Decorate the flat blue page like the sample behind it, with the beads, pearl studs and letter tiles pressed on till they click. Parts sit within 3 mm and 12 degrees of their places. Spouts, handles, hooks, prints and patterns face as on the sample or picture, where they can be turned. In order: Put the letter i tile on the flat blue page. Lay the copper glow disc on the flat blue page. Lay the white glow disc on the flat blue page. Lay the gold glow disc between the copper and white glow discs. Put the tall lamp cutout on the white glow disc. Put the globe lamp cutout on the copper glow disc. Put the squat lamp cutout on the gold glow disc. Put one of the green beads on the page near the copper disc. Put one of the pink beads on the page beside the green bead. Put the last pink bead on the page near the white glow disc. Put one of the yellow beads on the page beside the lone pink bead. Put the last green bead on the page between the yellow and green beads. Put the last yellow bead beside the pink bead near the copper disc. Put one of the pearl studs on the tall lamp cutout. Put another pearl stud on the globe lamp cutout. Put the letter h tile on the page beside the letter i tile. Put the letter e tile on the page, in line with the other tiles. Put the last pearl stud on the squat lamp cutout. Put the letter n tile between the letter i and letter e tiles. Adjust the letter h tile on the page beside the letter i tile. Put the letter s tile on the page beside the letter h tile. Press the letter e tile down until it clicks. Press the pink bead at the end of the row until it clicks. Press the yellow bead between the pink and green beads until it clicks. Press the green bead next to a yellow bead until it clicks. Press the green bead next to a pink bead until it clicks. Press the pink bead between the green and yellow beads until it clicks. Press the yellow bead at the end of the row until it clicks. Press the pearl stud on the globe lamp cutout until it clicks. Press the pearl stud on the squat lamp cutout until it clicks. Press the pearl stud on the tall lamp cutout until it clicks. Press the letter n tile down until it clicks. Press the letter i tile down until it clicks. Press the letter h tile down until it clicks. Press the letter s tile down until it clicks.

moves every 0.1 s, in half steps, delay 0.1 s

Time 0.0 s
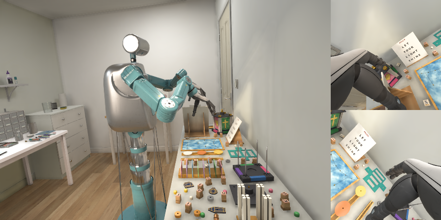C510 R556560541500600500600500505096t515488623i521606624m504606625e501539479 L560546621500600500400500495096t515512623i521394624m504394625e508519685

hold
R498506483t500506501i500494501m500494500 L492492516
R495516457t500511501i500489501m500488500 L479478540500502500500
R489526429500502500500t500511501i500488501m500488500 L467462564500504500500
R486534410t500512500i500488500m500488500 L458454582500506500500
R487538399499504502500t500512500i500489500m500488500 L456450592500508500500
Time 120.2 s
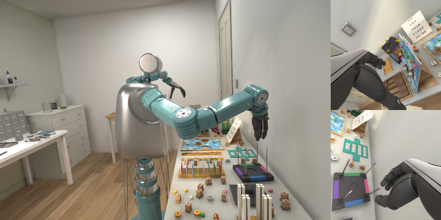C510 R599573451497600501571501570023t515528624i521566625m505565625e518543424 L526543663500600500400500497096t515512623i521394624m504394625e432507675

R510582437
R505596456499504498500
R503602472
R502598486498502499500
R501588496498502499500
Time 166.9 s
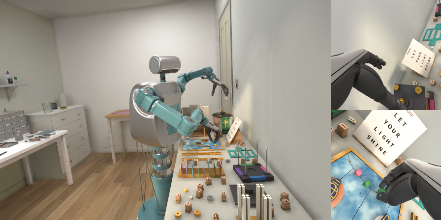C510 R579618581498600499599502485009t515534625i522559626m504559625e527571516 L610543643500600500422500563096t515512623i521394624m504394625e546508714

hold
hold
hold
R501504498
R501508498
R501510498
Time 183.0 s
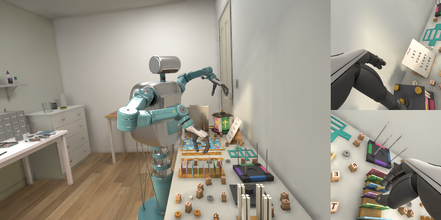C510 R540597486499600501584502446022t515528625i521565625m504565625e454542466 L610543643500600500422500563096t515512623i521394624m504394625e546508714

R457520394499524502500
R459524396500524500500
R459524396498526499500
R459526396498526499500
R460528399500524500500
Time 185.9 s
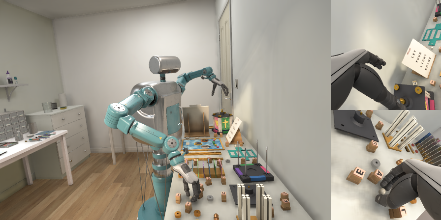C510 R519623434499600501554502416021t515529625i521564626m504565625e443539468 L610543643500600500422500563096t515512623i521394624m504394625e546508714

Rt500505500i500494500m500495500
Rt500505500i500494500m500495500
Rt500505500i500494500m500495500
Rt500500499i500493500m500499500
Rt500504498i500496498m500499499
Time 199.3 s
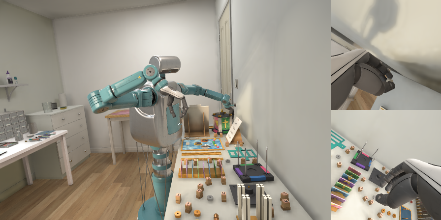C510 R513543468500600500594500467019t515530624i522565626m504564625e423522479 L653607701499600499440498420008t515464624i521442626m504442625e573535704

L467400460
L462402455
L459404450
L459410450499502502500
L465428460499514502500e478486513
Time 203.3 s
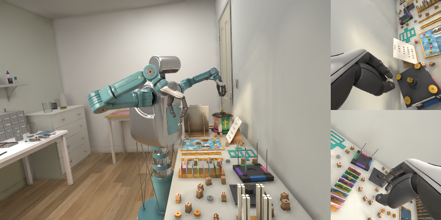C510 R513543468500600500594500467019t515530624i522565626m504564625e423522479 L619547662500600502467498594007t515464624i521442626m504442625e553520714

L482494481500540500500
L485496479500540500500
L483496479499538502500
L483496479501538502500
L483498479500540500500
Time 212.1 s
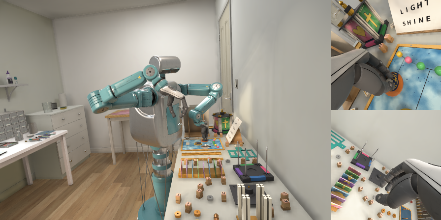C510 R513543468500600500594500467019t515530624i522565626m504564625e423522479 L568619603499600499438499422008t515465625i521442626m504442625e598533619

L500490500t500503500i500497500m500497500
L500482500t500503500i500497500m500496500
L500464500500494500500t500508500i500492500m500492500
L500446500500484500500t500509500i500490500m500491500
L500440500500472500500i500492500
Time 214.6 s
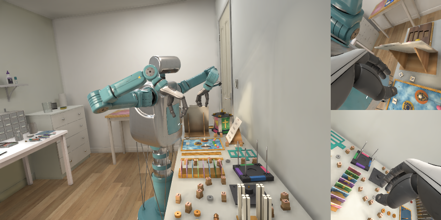C510 R513543468500600500594500467019t515530624i522565626m504564625e423522479 L569555605502600499568498427031t515476625i521430626m504430625e596499652

L519460530500462500500
L523468537500462500500e482500563
L524478541500460500500e479504567
L526486544500460500500
L527492546502460501500
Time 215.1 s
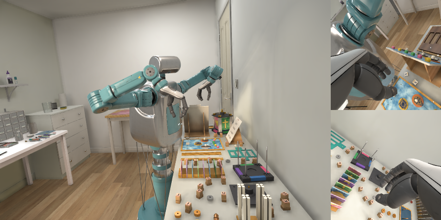C510 R513543468500600500594500467019t515530624i522565626m504564625e423522479 L575546613502600499590498457031t515476625i521430626m504430625e592499669

L529500547502462501500
L529504547500462500500
L529508547500460500500
L529512547500460500500
L527514546500462500500
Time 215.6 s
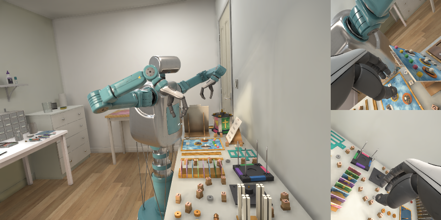C510 R513543468500600500594500467019t515530624i522565626m504564625e423522479 L582545625502600499600498492031t515476625i521430626m504430625e586507686

L527514546500462500500
L527514546502460501500
L526512542502464499500
L518508525501478498500
L506502510500492500500
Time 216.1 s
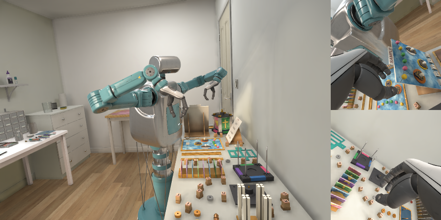C510 R513543468500600500594500467019t515530624i522565626m504564625e423522479 L590549638501600500596499527031t515476625i521430626m504430625e579517698

L500500500
hold
hold
hold
L511506520500484500500
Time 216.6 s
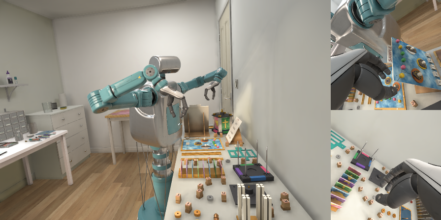C510 R513543468500600500594500467019t515530624i522565626m504564625e423522479 L591549639501600500595499531031t515476625i521430626m504430625e578518699

L523512537500468500500
L529514549500460500500
L529514547500460500500
L528514544500460500500
L528514544501460498500
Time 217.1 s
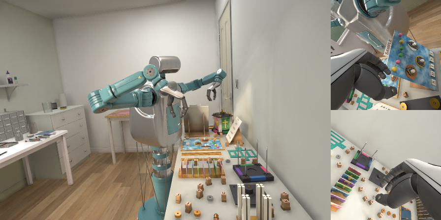C510 R513543468500600500594500467019t515530624i522565626m504564625e423522479 L597552649501600500582499557031t515476625i521430626m504430625e572524705

L527514546501460498500
L527514546500462500500
L527514546502462501500e476528512
L529514547502460501500e477530509
L530514545500460500500
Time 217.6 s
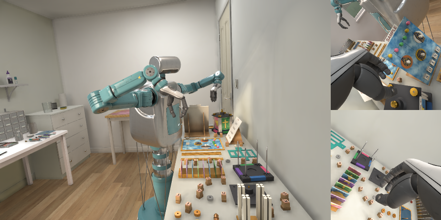C510 R513544468500600500594500467019t515530624i522565626m504564625e423523479 L604556661501600501556498583031t515476625i521430626m504430625e564531710

L528514544501462498500
L527516546501460498500
L529514547500460500500
L527512546500462500500
L527514546502462501500
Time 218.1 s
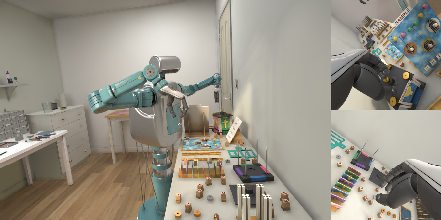C510 R513543468500600500594500467019t515530624i522565626m504564625e423522479 L612560673500600501523499597031t515476625i521430626m504430625e559537712

L528514544502460501500
L528514544501460498500e487518503
L528514544501460498500
L527516546500460500500
L527518546500462500500
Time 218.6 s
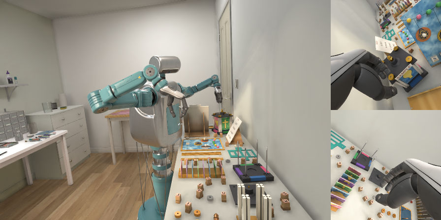C510 R513543468500600500594500467019t515530624i522565626m504564625e423522479 L620564685500600501486499599031t515476625i521430626m504430625e555540713

L528520544502462499500
L526524542502460499500
L527526540500460500500
L525530540500460500500e487514501
L523534539500460500500e485518500
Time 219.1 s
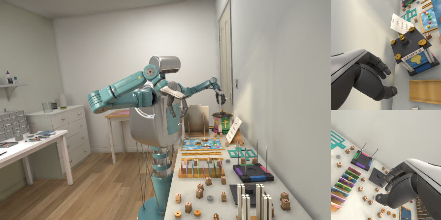C510 R513543468500600500594500467019t515530624i522565626m504564625e423522479 L627570696499600501452498588031t515476625i521430626m504430625e552542714

L520538534501462498500e483518502
L519540530501462498500e481518501
L516544527500460500500
L514546524500460500500
L511550520502460501500
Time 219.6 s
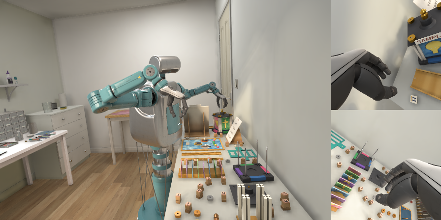C510 R513543468500600500594500467019t515530624i522565626m504564625e423522479 L632581705498600500424498565031t515476625i521430626m504430625e548546714

L511552515502462499500
L507554512501462498500e478524498
L506554510501460498500
L504554507500460500500
L503556505500462500500
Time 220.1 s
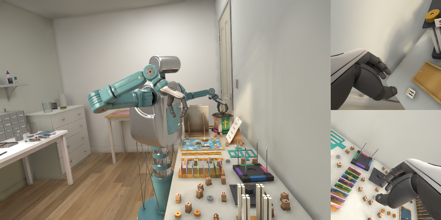C510 R513543468500600500594500467019t515530624i522565626m504564625e423522479 L634595708498600501406498533032t515476625i521430626m504430625e543551714

L501554502500462500500
L500554500500462500500e488516497
L500550500501470498500
L500544500501480498500
L500526500500490500500
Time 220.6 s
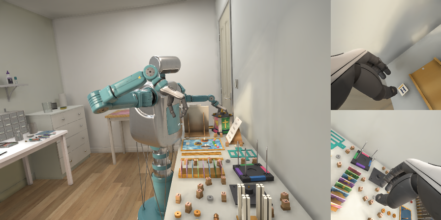C510 R513543468500600500594500467019t515530624i522565626m504564625e423523479 L634609709498600500400498503032t515476625i521430626m504430625e540554714

hold
hold
hold
L498518499500496500500
L494536500498492499500
L491544502498492499500
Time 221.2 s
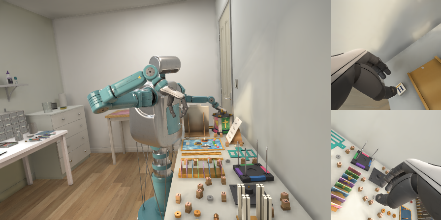C510 R513543468500600500594500467019t515530624i522565626m504564625e423523479 L634612709498600500400498499032t515476625i521430626m504430625e540554714

L491542502500492500500e494520492
L494534500
L498524499
L500516500
L500510500
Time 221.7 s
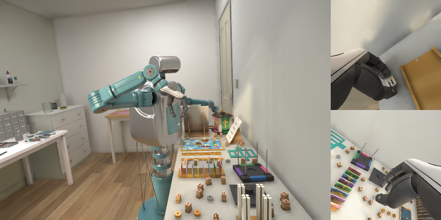C510 R513543468500600500594500467019t515530624i522565626m504564625e423522479 L633622709498600500400498494032t515476625i521430626m504430625e539558712

hold
hold
Lt501496500i500504500m500503500
L500500500t501493500i500506500m500505500
Lm500505500
Lt500495500i500506500m500505500
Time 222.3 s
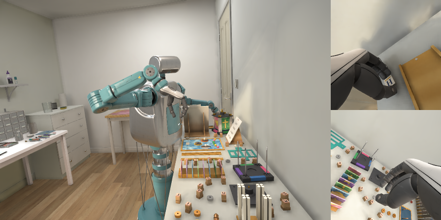C510 R513543468500600500594500467019t515530624i522565626m504564625e423522479 L633623709498600500400498494026t515473625i521432626m504432625e539558712

Lt500501500i500501500m500506500
L500500500t500497499i500503499m500501499
Lt500496499
Lt500493498i500504499m500500499
Lt500494499m500502500
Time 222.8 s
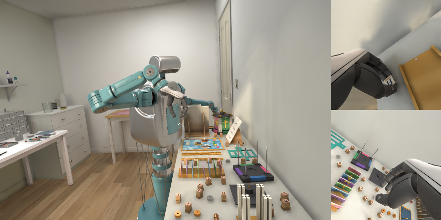C510 R513543468500600500594500467019t515530624i522565626m504564625e423522479 L633623709498600500400498494021t515472625i521435625m504435625e539558712

hold
L500496500
L500490500
L500484500
L500478500
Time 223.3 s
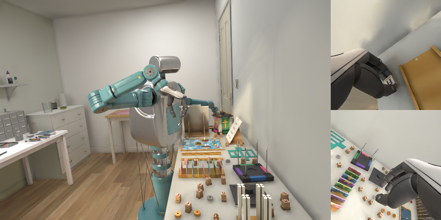C510 R513543468500600500594500467019t515530624i522565626m504564625e423522479 L633622709498600500400498494021t515471625i522436626m504435626e539558712

L500472500
L500468500
L500478500
hold
hold
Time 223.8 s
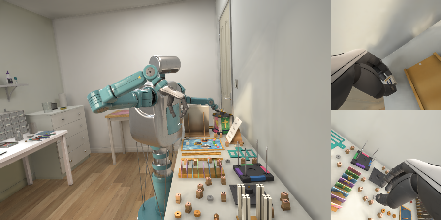C510 R513543468500600500594500467019t515530624i522565626m504564625e423522479 L633616709498600500400498494021t515471625i522436626m504435626e538556713

L502500501
L500496500
L501478498500506500500
L500458494500514500500e497494503
L501450490501524498500
L501452488500532500500
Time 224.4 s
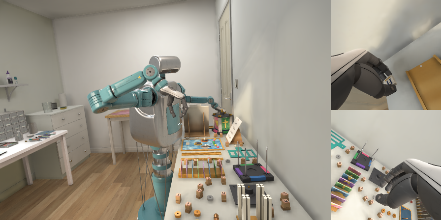C510 R513543468500600500594500467019t515530624i522565626m504564625e423522479 L633611709498600500400498499021t515471625i522436626m504435626e538555714

L501454488500536500500
L501456488500536500500
L502456486500536500500
L502454486500538500500
L500456485499538502500
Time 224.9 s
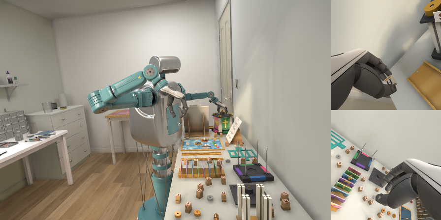C510 R513543468500600500594500467019t515530624i522565626m504564625e423523479 L633599705499600500404499530021t515471625i522436626m504435626e540550715

L500456485499538502500e523490498
L502456486500536500500e526492496
L502456486500536500500
L502456484500536500500
L502456484500538500500
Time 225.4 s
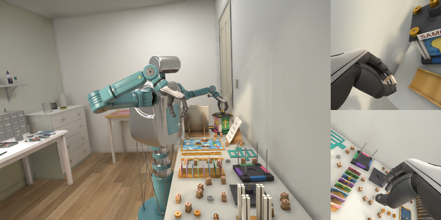C510 R513543468500600500594500467019t515530624i522565626m504564625e423522479 L633587702499600501420499560021t515471625i522436626m504435626e546547715

L502456486500536500500
L500454485500536500500t502495499m500502499
L500456484499536502500
L502456484499536502500
L502452484500532500500
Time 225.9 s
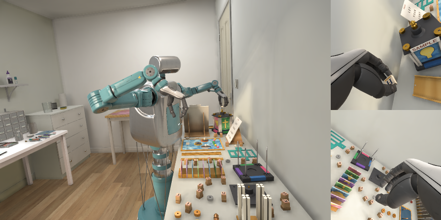C510 R513543468500600500594500467019t515530624i522565626m504564625e423522479 L633575697499600501445499583021t516471625i522436626m504436626e554540713

L500452484500526500500
L499470489500516500500
L501488496
hold
hold
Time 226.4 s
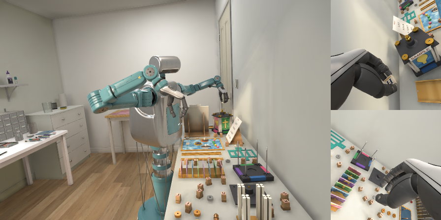C510 R513543468500600500594500467019t515530624i522565626m504564625e423522479 L633566694500600501462499593021t516471625i522436626m504436625e560535712

Lt499495499 B500499500
B501494500
B502486500
B504476500
B506466500
